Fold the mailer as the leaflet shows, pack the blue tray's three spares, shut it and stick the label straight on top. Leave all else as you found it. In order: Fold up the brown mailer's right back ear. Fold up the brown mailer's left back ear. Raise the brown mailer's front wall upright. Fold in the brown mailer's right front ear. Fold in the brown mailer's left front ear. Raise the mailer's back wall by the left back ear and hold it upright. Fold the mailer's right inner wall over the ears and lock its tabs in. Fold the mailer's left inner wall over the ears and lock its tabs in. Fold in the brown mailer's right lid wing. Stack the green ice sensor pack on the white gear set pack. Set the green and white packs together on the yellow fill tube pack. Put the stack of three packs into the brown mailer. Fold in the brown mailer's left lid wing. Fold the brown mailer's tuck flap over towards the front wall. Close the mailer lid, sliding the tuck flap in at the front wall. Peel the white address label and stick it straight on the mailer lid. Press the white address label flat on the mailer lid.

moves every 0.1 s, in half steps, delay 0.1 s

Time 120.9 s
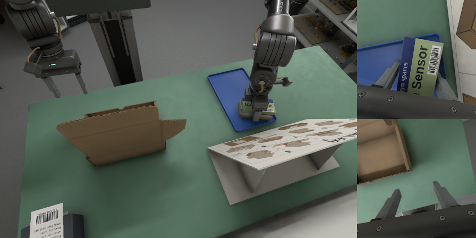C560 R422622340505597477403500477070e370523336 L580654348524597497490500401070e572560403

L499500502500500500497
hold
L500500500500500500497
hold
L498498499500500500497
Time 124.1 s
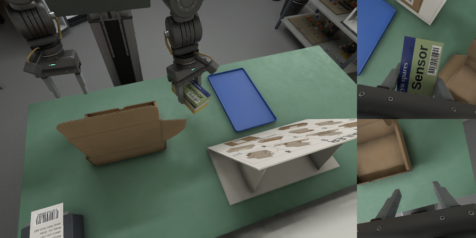C560 R422622340505597477403500477070e370522336 L511624342515597481420500440058e546530384

L404500492500526500500
L402500491499526502500
L405500490499526502500
L407500490500526500500
L412502493500524500500e431498474
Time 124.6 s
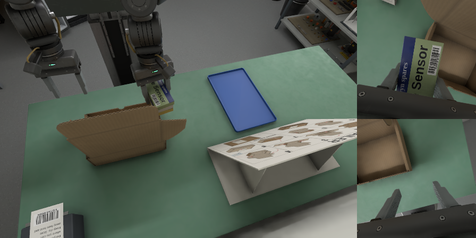C560 R422622340505597477403500477070e370522336 L485625339509597478407500462058e529530374

L443500496500516500500
hold
hold
hold
hold
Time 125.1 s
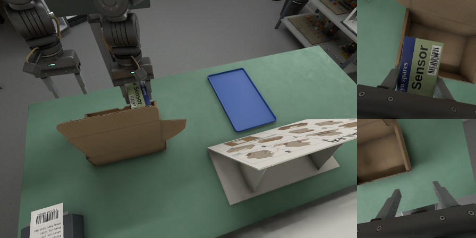C560 R422622340505597477403500477070e370523336 L473625338507597477404500473058e520529370

hold
L500498500
hold
hold
hold
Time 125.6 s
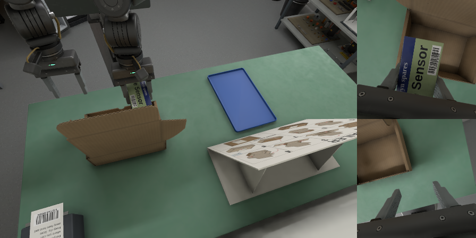C560 R421622340505597477403500477070e370523336 L473625338507597477404500473058e520529370

L499498502
L499500497
L497506469
L496516440
L496530429
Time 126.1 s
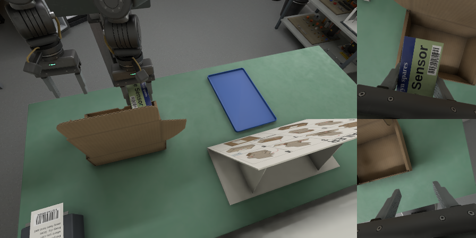C560 R422622340505597477403500477070e370523336 L473626336507597477404500473058e519530370

L495542438
L498558456
L500570478
L501576492
L500574496e494554489
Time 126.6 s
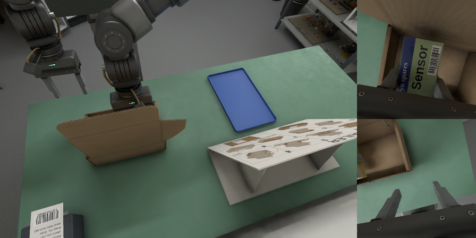C560 R421622339505597477403500477070e370523336 L472639322507597477404501473058e514543365

L499558497e492538493
L500540500e493526495
L500522500e501518498
L500510500497500501513e498504499
hold
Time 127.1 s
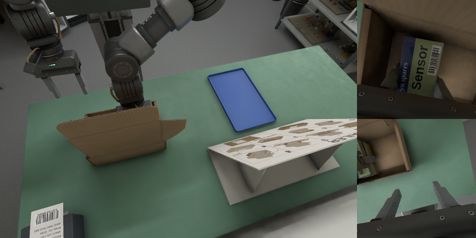C560 R421622339505597477403500477070e370522336 L472654321507597477404500473058e512553363

hold
hold
R506500496 L499494502
R539504479 L500458506
R572510460498498499500 L501418509502496501500
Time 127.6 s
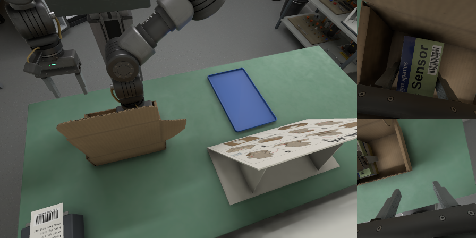C560 R422622339505597477403500477070e370523336 L472654321506597476404500473071e512552363

R589518450 L508406512505472509500
R587528445500498500500 L519416516509446515500
R574540439500498500500 L540432518512434518500
R562552437e553546496 L558448517511432520500
R549568442498498499500e547554495 L573466517511432520500
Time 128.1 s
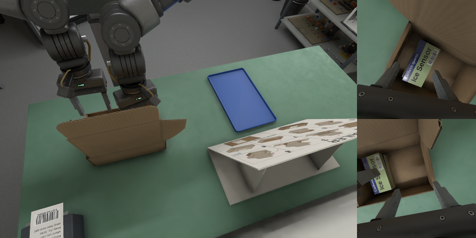C560 R442628326505597477403499476070e386531335 L477632325504598483418494443071e520539367

R536580454 L582478516511432520500
R519594475498498499500 L585486515511432520500
R504598491 L586488511511432520500
R498582499498498499500 L585488502511432520500
R497556501 L580488489511432520500
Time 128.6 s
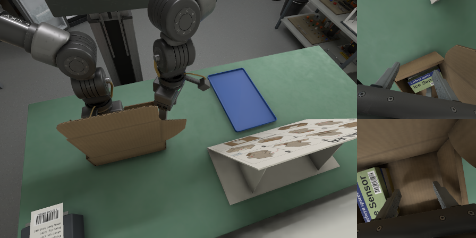C560 R451650316505597477403499474070e395549333 L499626329493599493470491405071e543541377

R500526500 L560494464511434520500e523514513
L538500442510438517500
L518504451507460509500
L505504478503486503500
R497522501502500501500
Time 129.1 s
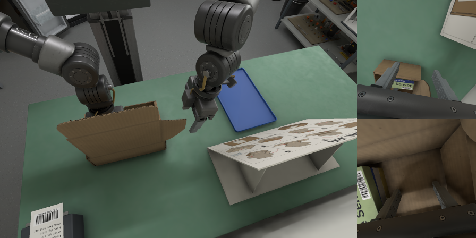C560 R450655316507597476404500474070e396553332 L512624320480598494526500403071e548545380

hold
hold
hold
L500502494
L501504492
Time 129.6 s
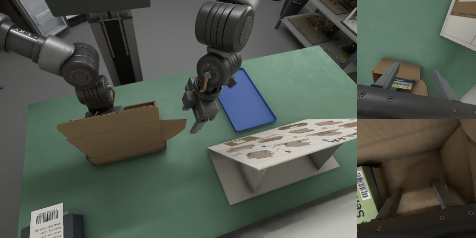C560 R450655316507597476404500474070e396553332 L512624320480598494526500404071e548545380

L501504492
L500502494
hold
hold
L468502489
L440502489
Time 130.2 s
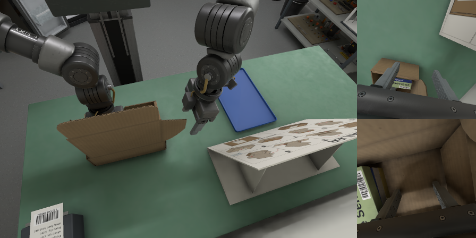C560 R450655316507597476404500474070e395553332 L512624319480598494527500404071e546545378

L443502514
L461504543
L467504549496498499500
L456504540493498495500e505496504
L438502525492498488497e471472486
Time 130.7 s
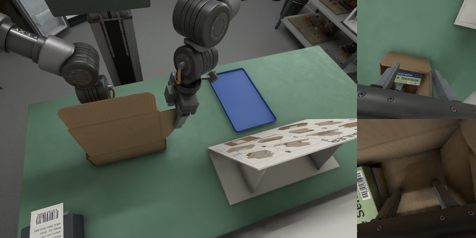C560 R450655316507597476404500473070e395553332 L500625326481598493527498404072e547547379

L430500508489500480500e443464470
L431500489486500477500e423472460
L438502471481498477500e415480459
L452506448480498479500
L470508434482500480500
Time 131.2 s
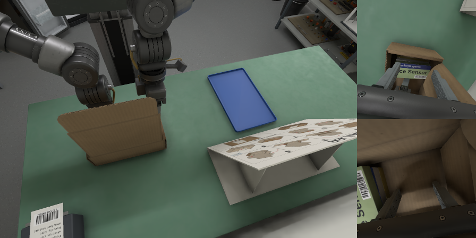C560 R451655316507597476404500473070e396553332 L484625327499598480528481406069e533540372

L486508432484502487500
L496506440485502494500
L502504462
L500502489
L495494528504500501500
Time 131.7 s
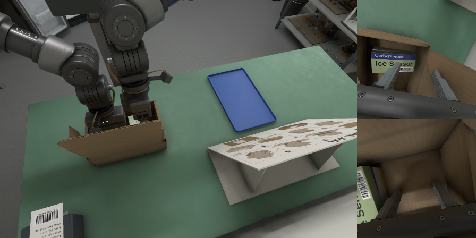C560 R451655316507597476404500473070e396553332 L480627314509594468526467409068e521541367

L492486563510500502500e514464514
R498514499 L500478586516502504500e519444523
R498502499 L506470587519500506463e520432530
R497480501 L506446539514500503500e504432527
R497456503 L499420487e487438521
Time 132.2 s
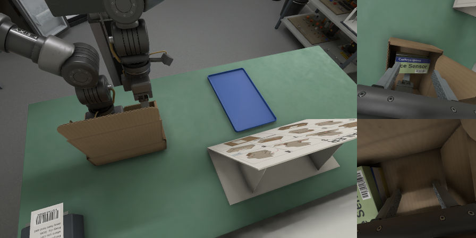C560 R450655316506597477404500473070e396553332 L479622330506597477526476407069e525531371

R495444502 L491404468500500500500e480442518
R493442506501500498460 L492400471496500499500e477440521
R493436519506498490500 L496402473e468430530
R488430530510498480500 L499404470496500499500e464432531
R472436543512498475500 L501406460e464448524
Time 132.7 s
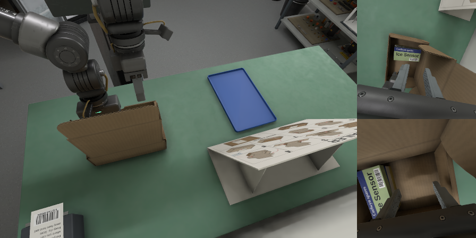C560 R449641318510597478404503473069e390542332 L478598324506597477526476406032e519514378

R456450549513498473500 L503416449496500499500
R440468543515498474500e370494495 L512440432496500499500
R429482527515498474500e359510501 L519466421496500499500
R423500503515498474500 L515486446
R425518483515498474500 L505498478
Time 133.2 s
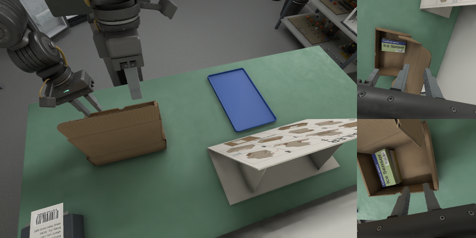C560 R437628329533594490408529473030e358538331 L481578309507596474526473407032e508506380

R448542473515498474500
R476558469512500475500 L501500503
R495556481508500486500
R503542493
R504522500
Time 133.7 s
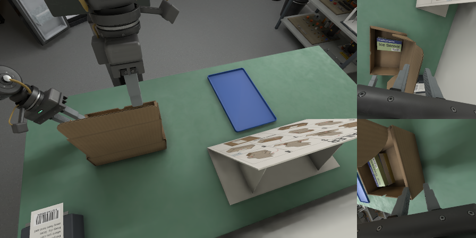C560 R425639323553585500417551477031e333555334 L481578306507596474525473407032e507507379

hold
hold
R501520503500500504500 L502502494500500500500
L503504493500500500496
L511516483
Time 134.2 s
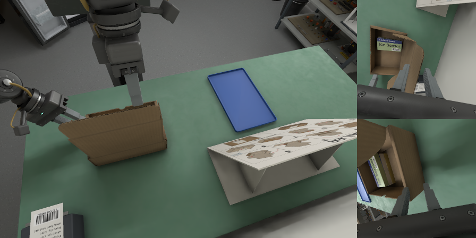C560 R426639323555584500419553477031e332557335 L481578306507596473525472407032e507507379

L518530473500498500500
L513538477
L506538491500500500487
L499532508
L495522517
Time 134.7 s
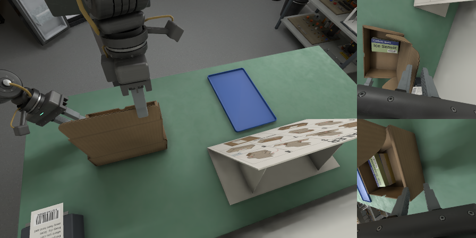C560 R426639323555583501419554477031e331557335 L484585303508596473526472408015e508512376

L497512514
hold
hold
L501502496502500501485
hold
